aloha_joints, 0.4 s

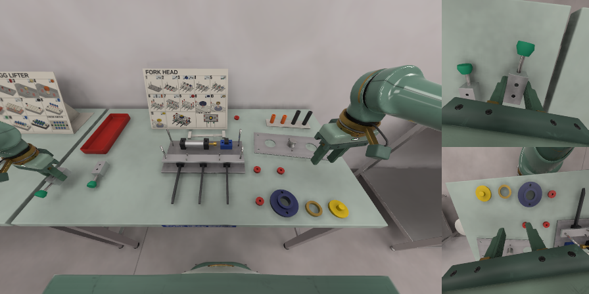R joints 91 67 -81 122 130 -116 86, 389 -298 210, 0 0 -100, -15 99 0, 43. L joints 82 73 -101 61 121 -81 1, 417 628 56, -1 1 -100, 15 99 1, 33. Torso joints 371. Base. Head 0 49. Camera 133 0 555, 66 0 -75, 0 -100 0
[1.433, 1.280, -1.755, 1.057, 2.108, -1.416, 0.017, 0.30, 1.587, 1.172, -1.418, 2.137, 2.270, -2.032, 1.497, 0.39, 0.371, 0.000, 0.000, 0.000, 0.003, 0.851]

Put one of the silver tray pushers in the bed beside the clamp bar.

[1.454, 1.292, -1.746, 1.071, 2.111, -1.453, 0.034, 0.00, 1.587, 1.173, -1.418, 2.138, 2.270, -2.031, 1.496, 0.39, 0.371, 0.000, 0.000, 0.000, 0.003, 0.851]
